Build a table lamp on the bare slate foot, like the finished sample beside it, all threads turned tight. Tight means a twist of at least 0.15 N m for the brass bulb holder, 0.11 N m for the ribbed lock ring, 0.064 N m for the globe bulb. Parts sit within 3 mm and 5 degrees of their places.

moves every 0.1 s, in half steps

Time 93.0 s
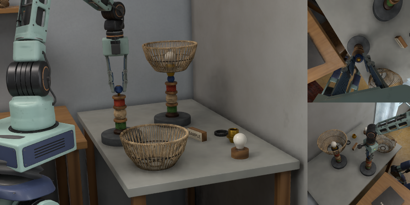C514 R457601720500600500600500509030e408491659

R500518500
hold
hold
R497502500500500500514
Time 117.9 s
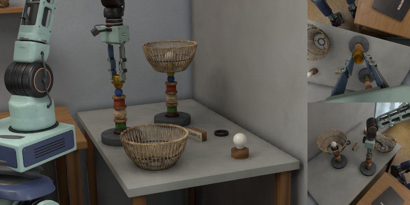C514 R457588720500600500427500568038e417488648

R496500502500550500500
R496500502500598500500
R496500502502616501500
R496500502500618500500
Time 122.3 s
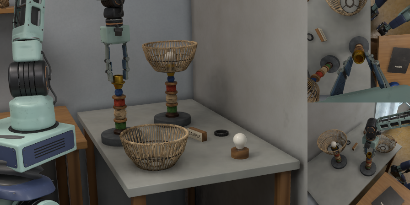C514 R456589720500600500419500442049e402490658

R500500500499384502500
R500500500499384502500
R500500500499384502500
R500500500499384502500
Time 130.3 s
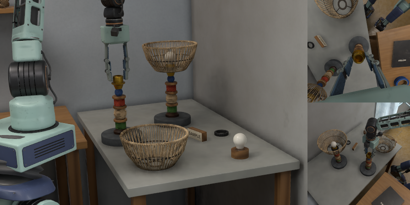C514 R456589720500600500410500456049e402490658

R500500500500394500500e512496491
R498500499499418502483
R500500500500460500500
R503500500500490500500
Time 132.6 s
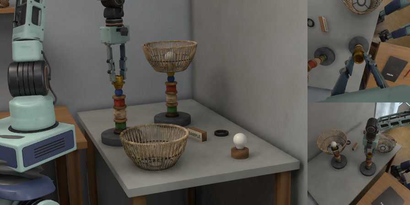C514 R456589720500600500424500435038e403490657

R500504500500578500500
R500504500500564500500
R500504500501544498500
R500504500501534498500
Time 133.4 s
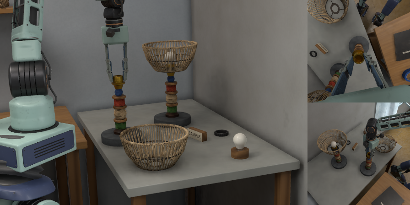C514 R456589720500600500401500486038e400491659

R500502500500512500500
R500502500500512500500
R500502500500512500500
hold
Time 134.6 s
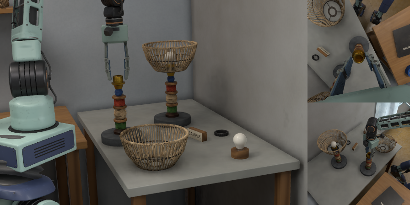C514 R456588720500600500400500494049e399491659

R505474476498474503500
R509484457497448508485
R513500445498432509500
R512512439496426509500
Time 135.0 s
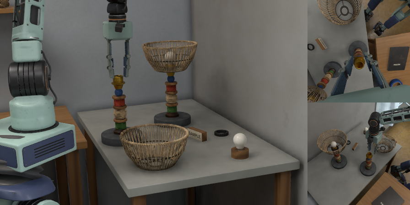C514 R458585712496600499408496461042e403488653

R512522439494424508500
R513526442494424508500
R512530444492424507500
R512536447491424506500
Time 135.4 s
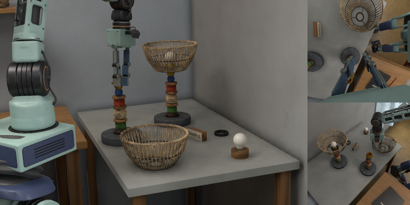C514 R461590699494599491444489418034e407487650

R512540449489422504500
R511542451489422502500e501502506
R512542454490424500500
R510544456490424500500
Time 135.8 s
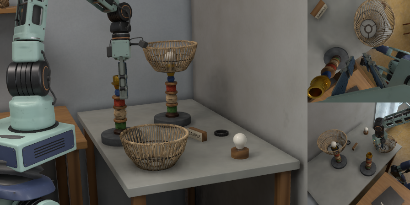C514 R464601687501598481506481402034e407487650

R512546457490424500500
R509546457491424498500
R510546460491424496500
R508544462494430495500
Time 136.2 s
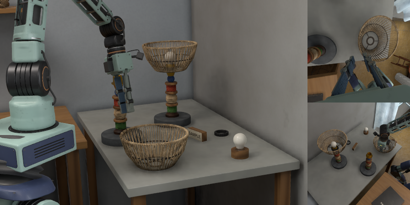C514 R467611678516596479558474423034e408486648

R507536470495454496500
R504524478498480499500
R503512490
hold
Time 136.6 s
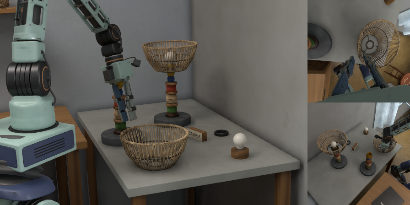C514 R468616674520596481568472433034e408486647

R500500500
hold
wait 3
R504516498
R506534495
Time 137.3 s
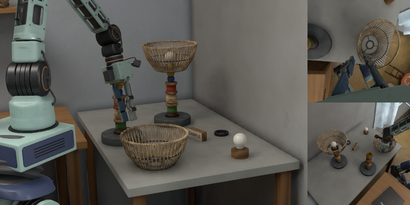C514 R468617673520596480568472432034e408486648

R509550492
R510554490
R509544492
R505530494
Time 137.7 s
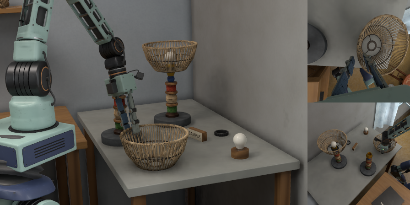C514 R470628672519596480568472432034e412490657

R502514497
hold
hold
R500500500498500499466
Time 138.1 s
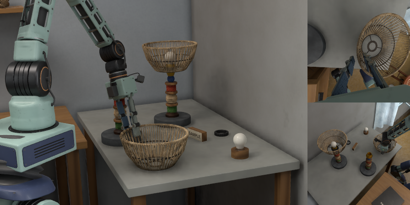C514 R470630671520596480568472432034e413491659

hold
hold
hold
hold
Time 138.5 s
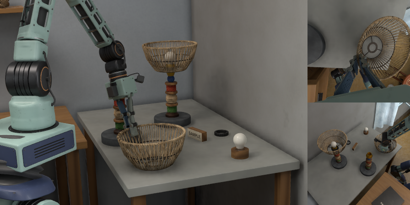C514 R470630671520596480568472432007e413491659

hold
hold
hold
R500480500
R499458504501498498500
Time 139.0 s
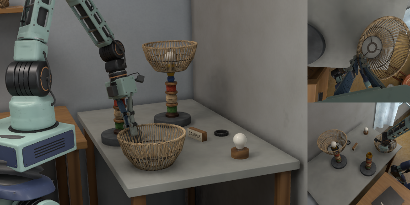C514 R470629671520596480568472432006e412491658

R494434515500484500500
R489418532500470500500
R483410547501462498500
R477414558505458496500
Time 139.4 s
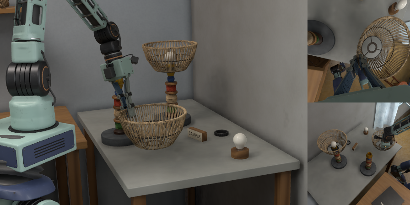C514 R469614676523596484577472443006e407484642

R476416567509456494500
R477418568512456494500
R477418565519456494500
R478414563524456495500
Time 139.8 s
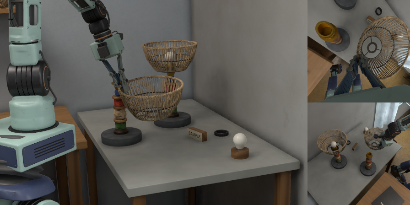C514 R463595690530595501591472470006e404481623

R480412557522456497500
R478408556517456497500
R476408549506458499500
R468412543494458498500e513502489
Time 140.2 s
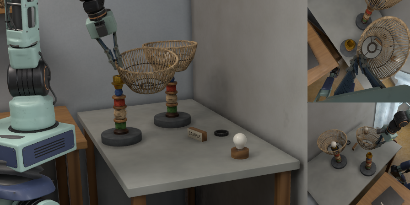C514 R458573703526593525596473502006e404482610

R448424534481456496500
R427440518472456491500
R416464505471460489500
R418486494478464489500
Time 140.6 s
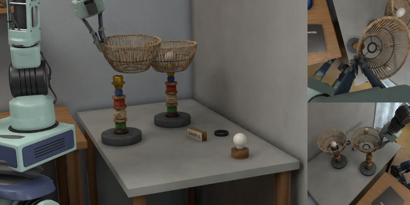C514 R443559708524596516588472537006e405481612

R438498489489478494500
R462500492496490499500
R482500497
hold
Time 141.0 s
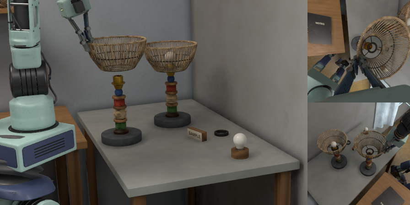C514 R433559706524596514583472549006e405482610

hold
R500500500
hold
R500500500501500498500
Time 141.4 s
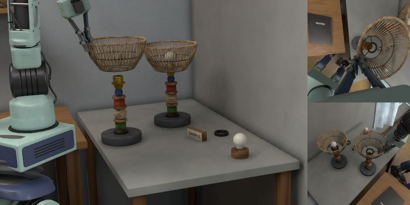C514 R433559706524596514583473549006e405482610

hold
hold
R500510503
R500520507
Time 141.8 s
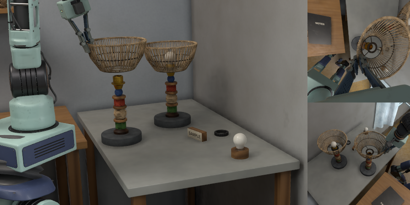C514 R433561707524596514583472548006e405482611

R499526504
R499526502
R500520500
R500516500
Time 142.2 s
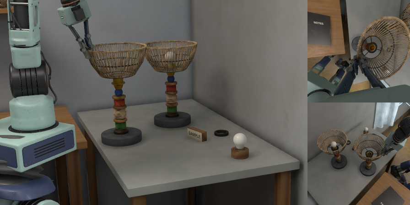C514 R433566707524596514583472548006e405481612

R500512500
R500510500
hold
hold
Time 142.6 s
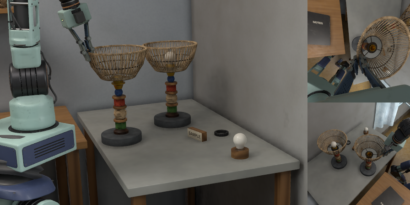C514 R433568707524596514583472548006e405481613

hold
R500512500
R500522500
R500522500
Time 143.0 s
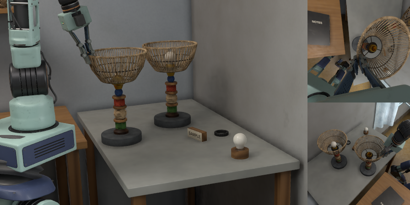C514 R433570707524596514583472548006e405481613

R501514498
R500506500
R500502500
hold
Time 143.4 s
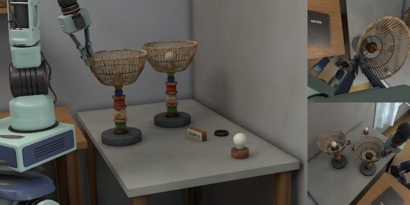C514 R433572707525596514583472548006e404481614

hold
R500500500500500500528
hold
hold
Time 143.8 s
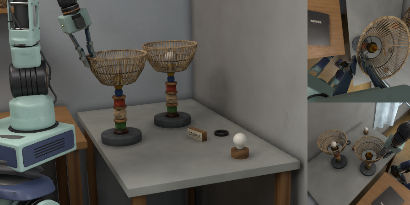C514 R433572707525596514583472548019e404481614

hold
hold
hold
R497490498
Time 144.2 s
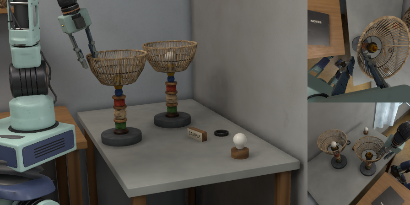C514 R433572707525596514583472548034e404481614

R494472495
R498452496500502503500
R512436497500506503500
R542434504502512504535
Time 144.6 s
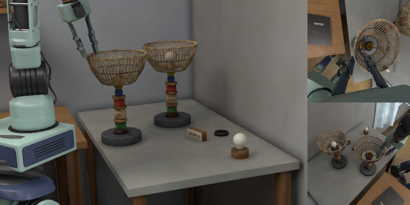C514 R433562706524596514584472547034e405482611

R573446512502518507500
R597464517504522508500
R606476518504524508500
R607482517505522506500
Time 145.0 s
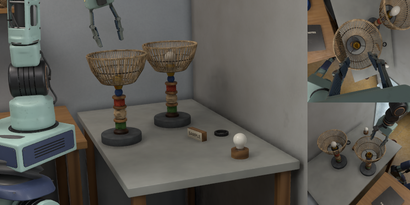C514 R452553709520597513592477532069e404481620

R609488518506522505500
R609496518506522505500
R610504516508522506500
R609516514508522506500
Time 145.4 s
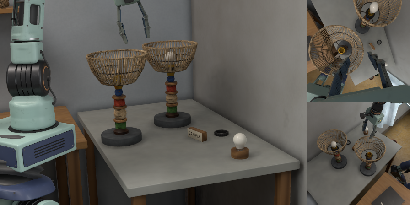C514 R479552714516598515597482514069e406483638

R607526510508522503500e531526583
R601536508508522503500
R596546508508522503500
R591560508508522503500
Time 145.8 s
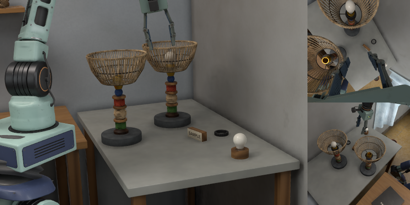C514 R499559716515598517599485499069e416490655

R583570509509520504500
R574578507510520503500
R570586507509522502500
R560590510509522502500
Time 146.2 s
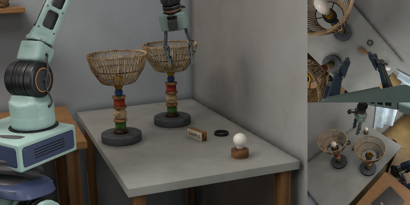C514 R518579718514597521598490480069e428499664

R557592510510522503500e544542535
R556592509510522503500
R554592510509520502500
R556594509510520500500
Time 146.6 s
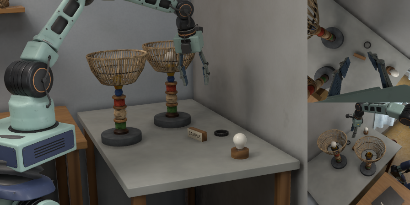C514 R529596719515596524594494467069e439509671

R554594510510522500500
R556594512510522500500
R556594512510520500500
R553590509510520500500
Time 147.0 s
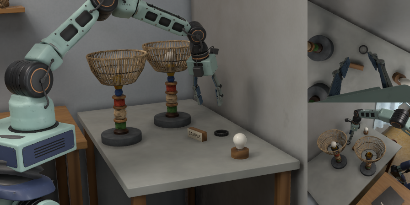C514 R544619721519594529587498450069e451522675

R548582508508518499500e541562512
R537566510507514498500
R526546509506508499500
R514524505
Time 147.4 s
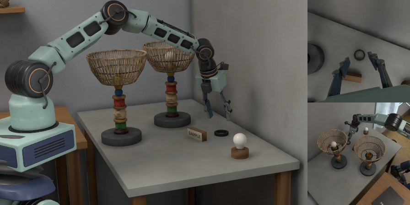C514 R552632723521593531582500443069e459534676

R504510501
hold
hold
hold
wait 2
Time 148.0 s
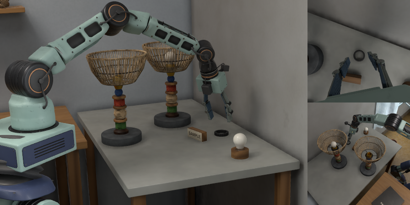C514 R552633723521593531582500443069e460535676

hold
R502516504
R504532508
R506550509
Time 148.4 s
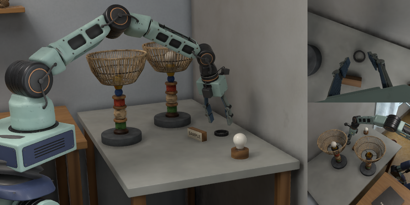C514 R552637724521593531582500443069e461537677

R506552509
R506544509
R502528507
R500514503
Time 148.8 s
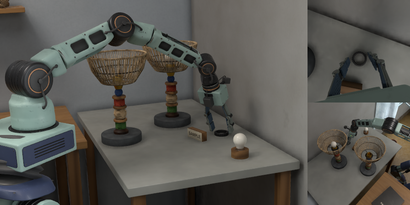C514 R553645726521593531582500443069e463544677

hold
hold
R500498500498502499478
hold
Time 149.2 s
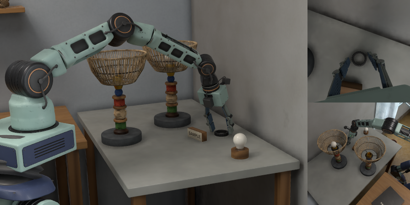C514 R553646726522593530582500442066e463544678

R500500500500500500500
hold
hold
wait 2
R499500502500500500490
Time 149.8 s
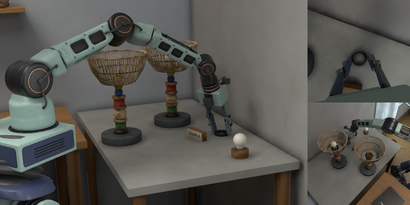C514 R553646726522593531582500443054e463544678

hold
hold
hold
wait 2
R500480500
